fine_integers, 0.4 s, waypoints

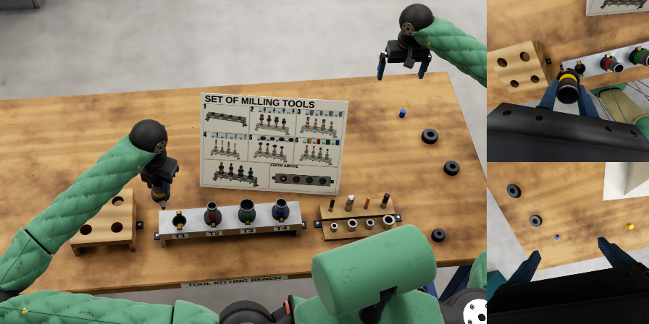R 851 -251 1061, 0 0 -100, 0 100 0, 110. L 517 447 1038, 0 0 -100, -42 -91 0, 36. Base. Camera -387 272 2426, 57 -3 -82, -5 -100 0
85114,-25084,106145,-12,-31396,29,11000,51722,44739,103818,-30682,6730,-5,3571,0,0,0

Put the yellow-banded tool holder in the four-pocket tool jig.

85071,-25030,106182,-12,-31409,16,11000,50001,40765,98716,-30272,8305,13,0,-25,2,0
